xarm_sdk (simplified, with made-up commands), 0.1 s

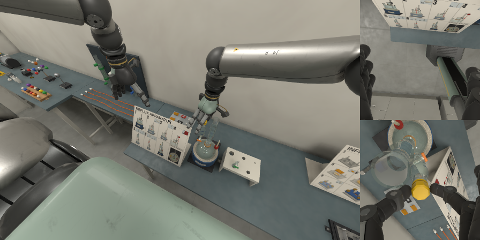R 516 87 368, -5 1 -100, -91 42 5, 24, tips 0 -21 143, 23 79 145, 0 21 146, -23 88 141. L 399 394 488, 0 0 -100, 0 -100 0, 126, tips 0 76 145, 23 -74 147, 0 -74 147, -23 -74 147. Base. Camera 125 36 829, 57 27 -77, 43 -90 0
right.set_servo_cartesian([516.0, 86.9, 368.1, 177.3, -0.6, -114.6])
right.set_gripper_position(162)
right.move_thumb(0.0, -20.7, 143.4)
right.move_index(23.0, 79.1, 144.9)
right.move_middle(0.0, 21.1, 145.5)
right.move_ring(-23.0, 88.2, 140.6)
left.set_servo_cartesian([398.6, 393.7, 487.9, 179.9, 0.1, 0.0])
left.set_gripper_position(850)
left.move_thumb(0.0, 75.7, 144.9)
left.move_index(23.0, -74.1, 146.5)
left.move_middle(0.0, -74.1, 146.5)
left.move_ring(-23.0, -74.1, 146.5)
base.move(0.0, 0.0, 0.0)

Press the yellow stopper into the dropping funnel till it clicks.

right.set_servo_cartesian([516.2, 86.5, 367.4, 177.3, -0.6, -114.6])
right.set_gripper_position(201)
right.move_thumb(0.0, -24.2, 143.4)
right.move_index(23.0, 81.9, 143.5)
right.move_middle(0.0, 23.7, 145.6)
right.move_ring(-23.0, 89.0, 140.1)
left.set_servo_cartesian([398.4, 393.6, 487.9, 179.9, 0.1, 0.0])
base.move(-0.1, 0.1, 0.0)
